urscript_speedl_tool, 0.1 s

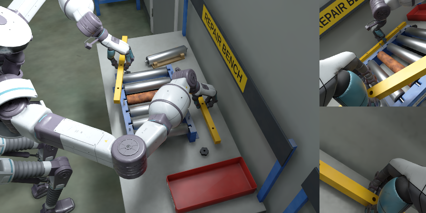R 204 1166 973, -1 100 0, 97 1 23, 20, tips 21 36 153, 34 76 154, 9 76 154. L -189 1028 1103, 0 100 0, -100 0 -1, 19, tips 21 -37 153, 34 -77 155, 9 -77 154. Base. Camera 1224, 0 77 64, 100 1 0

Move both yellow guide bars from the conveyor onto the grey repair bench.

speedl(in_tool([-0.007, 0.006, 0.110, 0.00, 0.00, 0.00]), a=5) # right
rq_move(245) # right
set_thumb([0.000, 0.000, 0.000]) # right
set_index([0.000, 0.000, 0.000]) # right
set_middle([0.000, 0.000, 0.000]) # right
speedl(in_tool([-0.227, 0.026, -0.015, 0.01, -0.01, 0.32]), a=5) # left
rq_move(244) # left
set_thumb([0.000, 0.000, 0.000]) # left
set_index([0.000, 0.000, 0.000]) # left
set_middle([0.000, 0.000, 0.000]) # left
set_base([0.000, 0.000, 0.00])
